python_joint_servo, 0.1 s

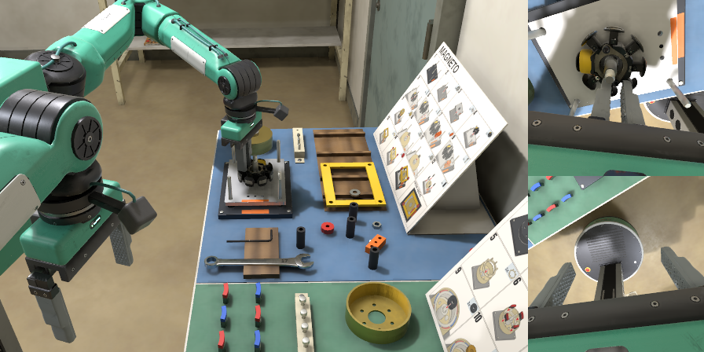R joints 109 40 -80 125 -65 99 -92, 403 -130 284, 0 0 -100, 0 -100 0, 110. L joints 70 100 -81 130 86 -80 24, 349 482 64, 0 0 -100, -12 -99 0, 13. Torso joints 577. Base. Camera 730 -471 731, -27 78 -57, 95 32 -2
right.servo_j([1.902, 0.704, -1.402, 2.182, -1.139, 1.730, -1.607])
right.gripper.move(0.110)
left.servo_j([1.222, 1.751, -1.410, 2.269, 1.492, -1.388, 0.413])
left.gripper.move(0.013)
torso.move(0.577)
base.move(0.000, 0.000, 0.000)

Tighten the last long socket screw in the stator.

right.servo_j([1.901, 0.703, -1.403, 2.181, -1.140, 1.730, -1.608])
left.servo_j([1.221, 1.747, -1.411, 2.270, 1.491, -1.385, 0.934])
left.gripper.move(0.022)
